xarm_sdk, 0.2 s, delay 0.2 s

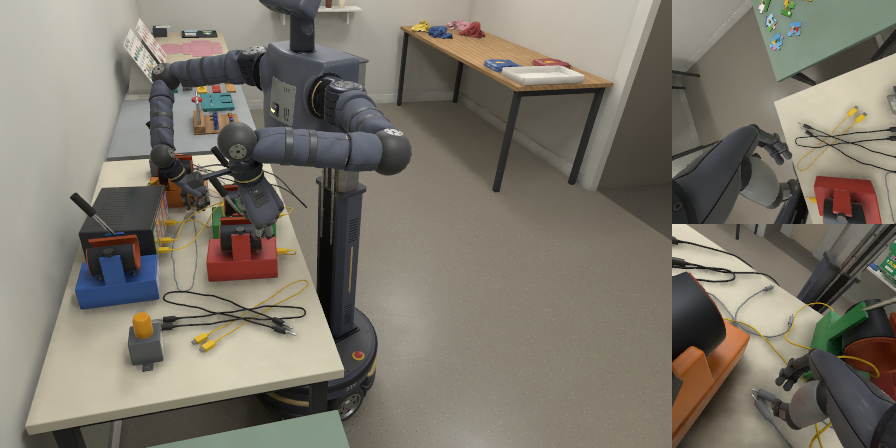R 327 -250 847, 11 -16 -98, -88 44 -17, 18, tips 15 32 124, 24 65 125, 6 64 125, -10 40 65, -22 39 59. L 440 372 1133, -23 -63 -74, 13 -78 61, 28, tips 15 -25 124, 24 -69 126, 6 -68 125, -10 -40 66, -22 -39 60. Base. Camera 895 1215 1711, -54 -66 -52, -79 62 4
right.set_servo_cartesian([326.8, -249.5, 846.7, -170.2, -5.6, -117.8])
right.set_gripper_position(158)
right.move_thumb(15.2, 31.6, 123.8)
right.move_index(23.6, 64.5, 125.3)
right.move_middle(6.4, 64.4, 124.8)
right.move_ring(-10.0, 40.1, 65.1)
right.move_little(-21.6, 39.0, 59.0)
left.set_servo_cartesian([439.7, 372.3, 1133.3, 140.4, 15.4, -2.6])
left.set_gripper_position(248)
left.move_thumb(14.8, -25.4, 124.5)
left.move_index(24.1, -68.6, 125.9)
left.move_middle(6.4, -68.2, 124.9)
left.move_ring(-9.8, -40.4, 65.8)
left.move_little(-21.6, -39.4, 59.8)
base.move(0.0, 0.0, 0.0)

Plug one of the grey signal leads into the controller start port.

right.set_servo_cartesian([324.1, -251.9, 821.1, -170.2, -5.6, -115.4])
right.set_gripper_position(196)
right.move_thumb(15.5, 28.6, 123.9)
right.move_index(24.0, 65.7, 125.2)
right.move_middle(6.1, 65.9, 124.9)
right.move_ring(-10.1, 40.0, 65.6)
right.move_little(-21.5, 39.0, 60.0)
left.set_servo_cartesian([439.7, 372.4, 1133.2, 140.4, 15.4, -2.6])
left.move_thumb(14.8, -25.5, 124.5)
left.move_index(24.1, -69.0, 126.0)
left.move_ring(-9.7, -40.5, 65.7)
left.move_little(-21.4, -39.4, 60.2)
